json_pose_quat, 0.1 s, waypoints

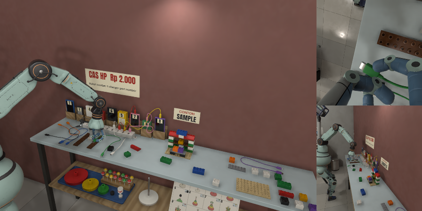R 295 -411 65, -19 9 -98, 88 -43 -21, 24, tips 0 27 99, 15 6 131, -15 6 131. Base. Camera -825 -953 829, 91 13 -39, 15 -99 4
{"arm": {"position": [0.295, -0.411, 0.065], "rotation": [0.091, -0.843, -0.527, 0.057], "gripper": 0.024, "thumb": [0.000, 0.027, 0.099], "index": [0.015, 0.006, 0.131], "middle": [-0.015, 0.006, 0.131]}, "base": [0.000, 0.000, 0.000]}

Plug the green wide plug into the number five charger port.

{"arm": {"position": [0.356, -0.411, 0.095], "rotation": [-0.082, -0.820, -0.563, -0.058], "gripper": 0.009, "index": [0.007, 0.004, 0.127], "middle": [-0.008, 0.005, 0.127]}}
